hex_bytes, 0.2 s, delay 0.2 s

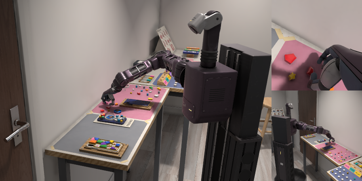R -144 659 1558, 0 100 0, -80 0 59, 15, tips 14 20 90, 14 59 91, 6 36 62, -8 34 55, -18 33 50. Base. Camera 1500, 1 34 94, 100 -3 0

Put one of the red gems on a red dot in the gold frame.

7FD7FF847800800800D18800800800800800800800800800800800800800800800800800800
